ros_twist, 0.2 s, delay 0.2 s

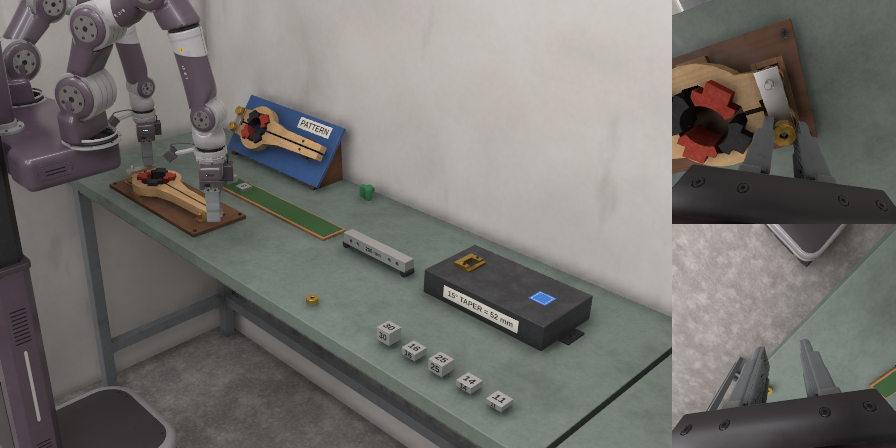R 208 -432 193, -1 1 -100, 61 79 0, 38. L 413 217 71, -1 1 -100, 45 89 1, 26. Base. Camera -688 -1811 961, 60 66 -44, 74 -67 0

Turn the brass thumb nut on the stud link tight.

right_twist: {linear: {x: 0.000, y: 0.000, z: 0.000}, angular: {x: 0.00, y: 0.00, z: 0.00}}
right_gripper: {position: 0.038}
left_twist: {linear: {x: -0.003, y: -0.003, z: -0.001}, angular: {x: 0.02, y: 0.00, z: -2.13}}
left_gripper: {position: 0.000}
cmd_vel: {linear: {x: 0.000, y: 0.000}, angular: {z: 0.00}}
